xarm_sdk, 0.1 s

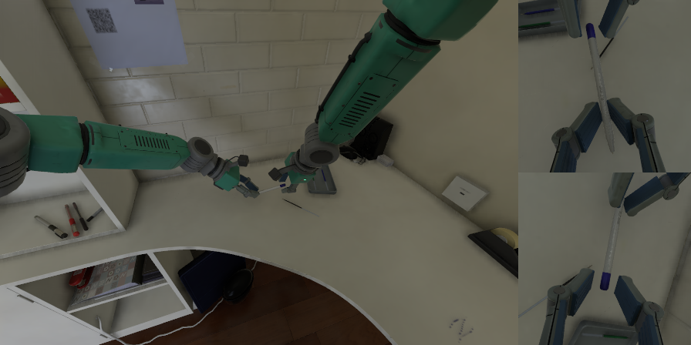R 550 -184 91, 42 18 -89, 90 4 43, 26. L 564 -92 63, -8 -72 -69, -99 11 0, 9. Base. Camera 129 -18 499, 76 -16 -63, -20 -98 0
right.set_servo_cartesian([549.7, -183.8, 91.1, 154.4, -8.4, 96.4])
right.set_gripper_position(191)
left.set_servo_cartesian([564.3, -92.0, 62.9, -179.8, -46.0, -96.4])
left.set_gripper_position(68)
base.move(0.0, 0.0, 0.0)

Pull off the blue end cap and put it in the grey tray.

right.set_servo_cartesian([550.9, -182.9, 89.4, 154.3, -8.4, 96.4])
left.set_servo_cartesian([564.2, -92.2, 63.1, -179.8, -46.1, -96.4])
left.set_gripper_position(2)
base.move(0.0, -0.1, 0.0)
